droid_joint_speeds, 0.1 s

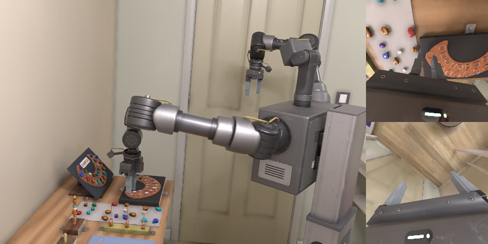R joints -24 147 28 86 -83 50 116, 479 -445 384, 0 0 -100, 0 100 0, 110. L joints 104 41 -117 93 -71 9 -20, 548 354 59, 0 0 -100, 32 -95 0, 23. Torso joints 691. Base. Camera -429 1326 670, 59 -77 -23, -78 -62 7

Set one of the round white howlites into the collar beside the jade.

[-0.01, 0.00, -0.01, -0.02, 0.00, 0.00, -0.02, 0.00, -0.02, 0.47, -0.05, 0.24, 0.04, -0.21, -0.13, 0.79, 0.000, 0.000, 0.000, 0.00]
